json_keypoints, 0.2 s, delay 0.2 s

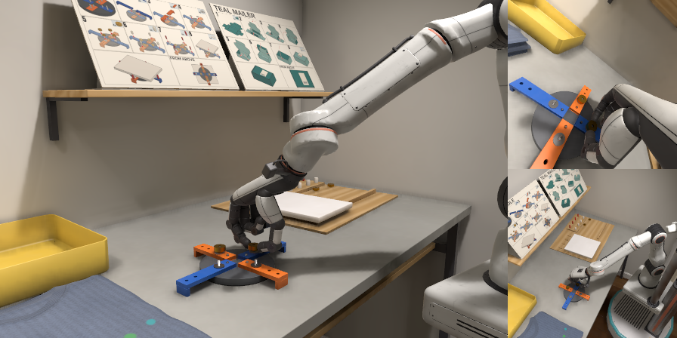R 437 423 27, 0 -1 -100, 97 22 0, 10, tips 24 42 155, 25 86 157, 9 62 105, -14 57 93, -30 55 85. Base. Camera -263 913 358, 81 -56 -18, -57 -82 0
{"arm": {"points": [436.8, 423.5, 147.2, 421.7, 419.1, 27.3, 451.4, 425.9, 27.2], "thumb": [24.3, 42.3, 155.1], "index": [25.3, 86.3, 157.4], "middle": [9.1, 61.8, 105.4], "ring": [-14.0, 57.0, 93.5], "little": [-30.4, 55.2, 84.7]}, "base": [0.0, 0.0, 0.000]}

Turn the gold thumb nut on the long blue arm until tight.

{"arm": {"points": [436.7, 423.4, 147.0, 423.9, 419.6, 27.0, 448.8, 425.3, 26.9], "thumb": [24.3, 46.3, 153.2], "index": [25.3, 84.3, 155.4], "middle": [9.1, 60.8, 100.4], "ring": [-14.0, 57.0, 89.5], "little": [-29.4, 56.2, 80.7]}, "base": [0.0, 0.1, 0.000]}
